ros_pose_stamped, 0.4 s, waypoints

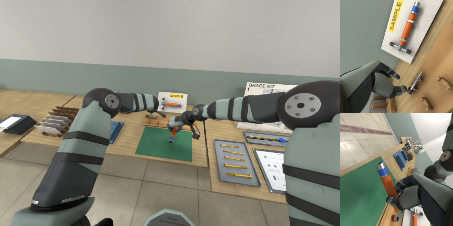R 507 44 127, 20 4 -98, 4 100 5, 15, tips 14 25 104, 18 53 105, 3 53 105, -10 51 102. L 684 223 77, 13 34 -93, -99 -2 -15, 12, tips 12 -22 105, 13 -56 106, 5 -37 62, -8 -34 55. Base. Camera 137 13 611, 71 11 -69, 15 -99 0
right_pose: {position: {x: 0.5074, y: 0.0444, z: 0.1268}, orientation: {x: 0.024, y: 0.994, z: 0.025, w: 0.099}}
right_gripper: {position: 0.0155}
right_thumb: {thumb_x: 0.0145, thumb_y: 0.0252, thumb_z: 0.1044}
right_index: {index_x: 0.0184, index_y: 0.0531, index_z: 0.1054}
right_middle: {middle_x: 0.0035, middle_y: 0.0535, middle_z: 0.1050}
right_ring: {ring_x: -0.0102, ring_y: 0.0510, ring_z: 0.1016}
left_pose: {position: {x: 0.6836, y: 0.2228, z: 0.0769}, orientation: {x: -0.709, y: 0.680, z: 0.073, w: 0.173}}
left_gripper: {position: 0.0116}
left_thumb: {thumb_x: 0.0123, thumb_y: -0.0221, thumb_z: 0.1045}
left_index: {index_x: 0.0126, index_y: -0.0560, index_z: 0.1056}
left_middle: {middle_x: 0.0054, middle_y: -0.0366, middle_z: 0.0622}
left_ring: {ring_x: -0.0083, ring_y: -0.0336, ring_z: 0.0555}
base: {forward: 0.0000, left: 0.0000, turn_left: 0.000}

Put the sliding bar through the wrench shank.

right_pose: {position: {x: 0.5074, y: 0.0470, z: 0.1286}, orientation: {x: -0.030, y: 0.990, z: -0.019, w: 0.137}}
right_gripper: {position: 0.0009}
right_thumb: {thumb_x: 0.0155, thumb_y: 0.0452, thumb_z: 0.0971}
right_index: {index_x: 0.0173, index_y: 0.0400, index_z: 0.1006}
right_middle: {middle_x: 0.0037, middle_y: 0.0470, middle_z: 0.1025}
right_ring: {ring_x: -0.0110, ring_y: 0.0503, ring_z: 0.1011}
left_pose: {position: {x: 0.6835, y: 0.2228, z: 0.0769}, orientation: {x: -0.709, y: 0.680, z: 0.073, w: 0.173}}
left_gripper: {position: 0.0119}
left_thumb: {thumb_x: 0.0123, thumb_y: -0.0224, thumb_z: 0.1049}
left_index: {index_x: 0.0122, index_y: -0.0565, index_z: 0.1055}
left_middle: {middle_x: 0.0048, middle_y: -0.0366, middle_z: 0.0625}
left_ring: {ring_x: -0.0083, ring_y: -0.0343, ring_z: 0.0556}
base: {forward: 0.0002, left: 0.0001, turn_left: 0.000}
